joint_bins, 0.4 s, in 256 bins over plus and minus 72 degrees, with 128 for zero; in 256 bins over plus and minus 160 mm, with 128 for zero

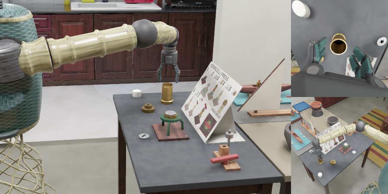R joints 99 -1 71 62 108 77 -6, 852 212 133, 0 1 -100, 91 -41 0, 77. Torso joints 596. Camera 79 -1743 791, 30 89 -34, 95 -31 2

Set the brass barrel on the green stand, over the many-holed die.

126 128 127 128 127 126 129 174 128
